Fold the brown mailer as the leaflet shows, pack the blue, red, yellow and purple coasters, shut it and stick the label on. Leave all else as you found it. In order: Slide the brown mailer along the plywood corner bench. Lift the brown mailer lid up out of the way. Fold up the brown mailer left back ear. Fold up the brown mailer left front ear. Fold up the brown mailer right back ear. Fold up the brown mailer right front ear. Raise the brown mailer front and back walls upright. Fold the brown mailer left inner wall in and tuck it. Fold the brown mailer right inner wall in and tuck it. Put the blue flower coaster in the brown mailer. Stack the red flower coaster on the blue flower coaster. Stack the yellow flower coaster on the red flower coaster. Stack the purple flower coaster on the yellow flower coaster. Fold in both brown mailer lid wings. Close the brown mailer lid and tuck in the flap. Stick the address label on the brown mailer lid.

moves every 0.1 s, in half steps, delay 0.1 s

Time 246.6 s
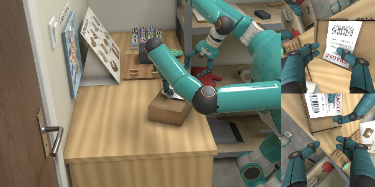C529 R548665604459589520420455540046t500468646i512531647m488531647e554600659 L525675586532587538473546415045t500531645i512470646m488469647e546647507

R463454593491478472500t500497500i500503500m500503500 L500502503
R456454591493470475500t500490500i500511500m500510500 L501494502
R456456584494468479500t500484500i500516500m500516500 L504488502t500513501
R472474552498480487500t500477500i500524500m500523500 L515492496t500507501
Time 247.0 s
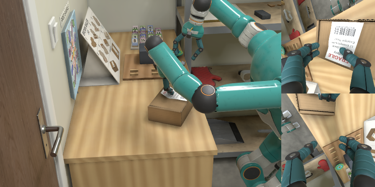C529 R539654626478597505406478525068t500457646i512542647m488542647e574612693 L526673587532587537473546415058t500544647i512470646m488469647e546646507

R492492519t500474500i500527500m500525500 L524498492t500500501
R500498500501498502500t500478500i500524499m500524499 L514508489t500489499
R500500497t500484499i500515499e504492499 L502516493t500487498
Rt500493499i500508499m500509499 L496522495t500487498
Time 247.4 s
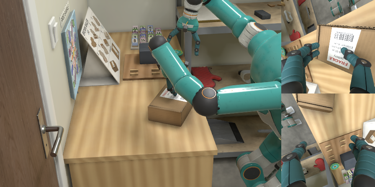C529 R538653628480598504405479521126t500428646i512572647m488571647e576612694 L529674586532587538473546415051t500538646i512470646m488469647e547648504

Rt500496499 L496522495t500492499
L496518498t500496500
Rt500499500 L498514501
Lt500503501
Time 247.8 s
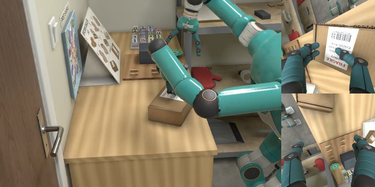C529 R538653628480598504405479522126t500425645i512575646m488574647e576612694 L528676585532587537473546415040t500526644i512470646m488469647e547649504

L501508504t500505502
L503492508t500506502
L510478510t500507502
L521480501t500505501
L533490490t500501500
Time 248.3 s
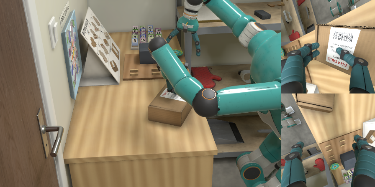C529 R538653629480598504405479522126t500425646i512575646m488574647e576612694 L529674586532587537474546415045t500531646i512470646m488469647e547648504

L538498484e505502471
L535502483e505502471
L519510488
L502518493
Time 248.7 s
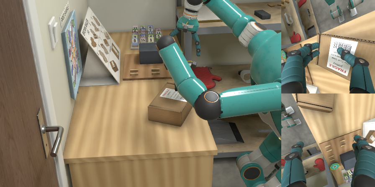C529 R538653628480598504405479522126t500425646i512575646m488574647e576612694 L537673583532587538473546415046t500532646i512470646m488469647e548649498

L495520494
L496518495
L496514498
Lt500503501
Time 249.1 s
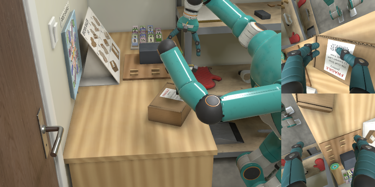C529 R538653628479598504405479522126t500425646i512575646m488574647e576612694 L537676581532587538473546415043t500529645i512470646m488469647e548650497

Lt500505501
L500508503t500506502
L502492506t500507502
L500476513t500508502
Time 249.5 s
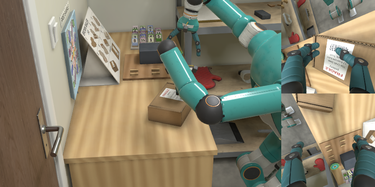C529 R538653628480598504405479522126t500425646i512575646m488574647e576612694 L537675582532587537473546415044t500531645i512470646m488469647e548650497

L471464522t500505501
L437462530t500499500
L421476535t500497499
L427496533
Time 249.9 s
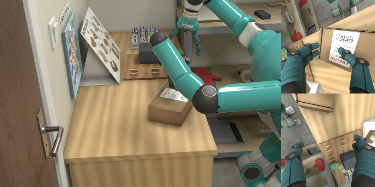C529 R538653628480598504405479522126t500425646i512575646m488574647e576612694 L526668588533587538474546415047t500534646i512470646m488469647e546644509

L455520520
L485536507
L496532498e500512493
L496522495
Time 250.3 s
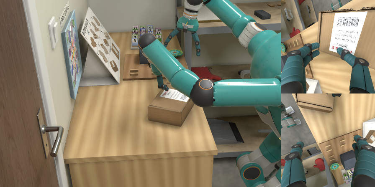C529 R538653628480598504405479522126t500425646i512575646m488574647e576612694 L520674590532587537473546415046t500532645i512470646m488469647e546645513

L496516495
L496518495
L496516498
Lt500505502
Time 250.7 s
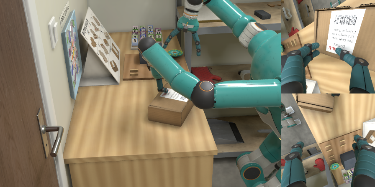C529 R539653628479598504405479522126t500425646i512575646m488574647e576612694 L519676589532587537473546415040t500527644i512470646m488469647e546646512

Lt500507502
L498512501t500509503
Lt500510503
Lt500511503
Lt500512503
Lt500513503
L498510501t500514503
L500494503t500515503
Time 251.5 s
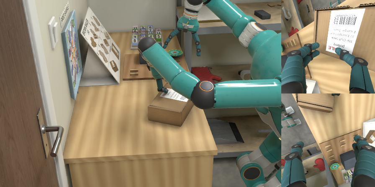C529 R539653628480598504405479522126t500425646i512575646m488574647e576612694 L519675589532587537473546415041t500528644i512470646m488469647e546646512

L502476499t500518502i500497500m500497500
L498460481t500521500i500492500m500493500
L495452461t500504499i500495500m500495500
L488452438t500503499i500488500m500488500
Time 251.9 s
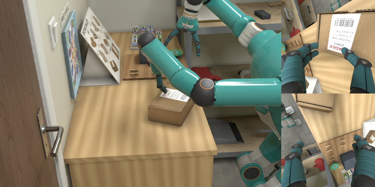C529 R538653629480598504405479522126t500425646i512575646m488574647e576612694 L519668585532587537473546415066t500548646i512464646m488465647e546642510

L483454425t500499499i500490500m500490500
L481454416t500509499i500483500m500483500e508462454
L480454415t500502500i500494500m500494500e512452453
Re503494500 L482454413t500509500i500490500m500490500e516446455
